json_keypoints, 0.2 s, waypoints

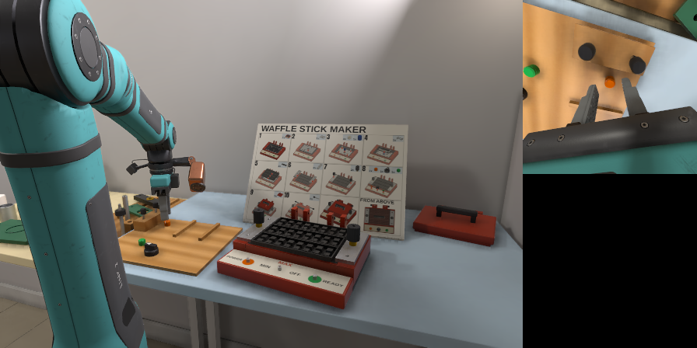R 489 98 39, 0 0 -100, 96 29 0, 37. Camera -349 -310 368, 96 14 -24, 14 -99 -2
{"arm": {"points": [489.3, 98.1, 158.8, 461.5, 89.8, 38.9, 516.4, 106.3, 38.8]}}

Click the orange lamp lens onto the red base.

{"arm": {"points": [488.7, 98.5, 158.0, 461.1, 90.5, 38.0, 516.1, 106.4, 38.0]}}
